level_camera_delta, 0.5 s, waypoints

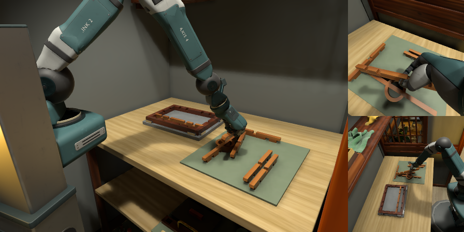R 205 360 748, 4 82 57, 75 35 -56, 3, tips 15 34 123, 16 59 125, 6 45 63. Base. Camera 452, -1 36 93, 100 3 0

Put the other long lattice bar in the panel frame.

R464475588492463492497t501506499i501494499m500500501 B500500500
